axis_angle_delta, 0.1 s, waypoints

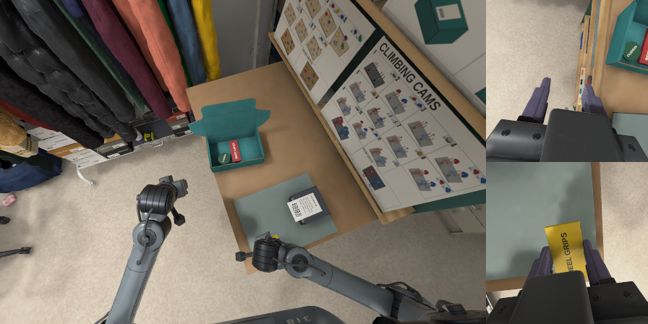R 173 -101 75, 5 -19 -98, -97 -24 0, 48. L 418 198 179, 41 5 -91, 12 -99 0, 50. Base. Head -9 69. Camera 215 -8 854, 36 -5 -93, -15 -99 0

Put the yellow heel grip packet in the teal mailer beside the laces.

right position: 3.4 0.4 1.5; rotation: 0.02 -0.01 1.00 5.0; gripper: 3.8
left position: 0.1 0.0 0.0
base: 0.0 0.0 0.0
head: 0.0 -0.1
